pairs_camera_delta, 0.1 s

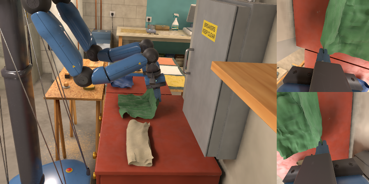R 99 35 1237, 19 90 40, 98 -19 -3, 2. L 87 -44 1411, 19 89 40, -98 20 3, 3. Base. Camera 1530, 6 -91 -40

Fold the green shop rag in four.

R: position x=-16 y=-10 z=-5 rotation rx=+0.3 ry=+1.0 rz=-2.3 grip=+1 | L: position x=-16 y=-10 z=-5 rotation rx=+0.3 ry=+1.0 rz=-2.3 grip=+1 | base forward=+0 left=+0 turn_left=+0.0
